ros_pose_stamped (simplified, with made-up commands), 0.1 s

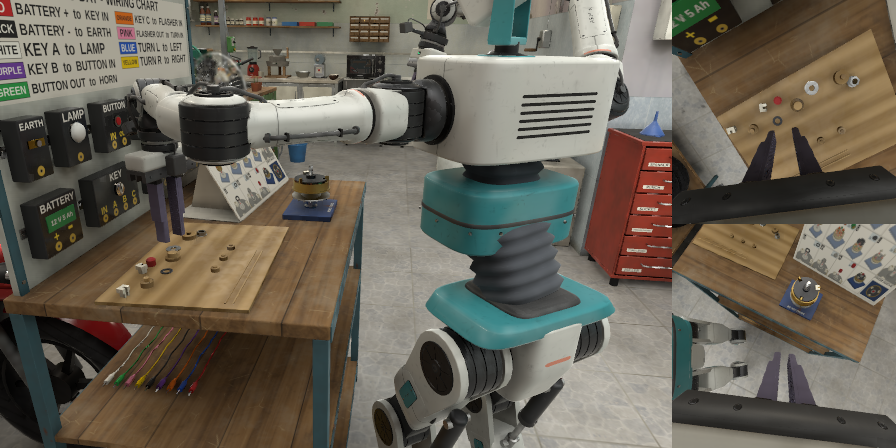R 422 -26 1089, 7 29 -96, 97 -23 0, 14. L 287 592 911, 0 -1 -100, 64 -77 1, 30. Base. Camera -633 664 1264, 85 -40 -36, -42 -91 1
right_pose: {position: {x: 0.4221, y: -0.0261, z: 1.0894}, orientation: {x: -0.776, y: -0.612, z: -0.118, w: 0.090}}
right_gripper: {position: 0.0136}
left_pose: {position: {x: 0.2868, y: 0.5915, z: 0.9108}, orientation: {x: 0.940, y: 0.341, z: 0.000, w: 0.004}}
left_gripper: {position: 0.0303}
base: {forward: 0.0000, left: 0.0000, turn_left: 0.000}

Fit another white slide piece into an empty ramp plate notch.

right_pose: {position: {x: 0.4219, y: -0.0263, z: 1.0890}, orientation: {x: -0.777, y: -0.612, z: -0.118, w: 0.090}}
left_pose: {position: {x: 0.2565, y: 0.6338, z: 0.9021}, orientation: {x: 0.928, y: 0.373, z: -0.002, w: 0.000}}
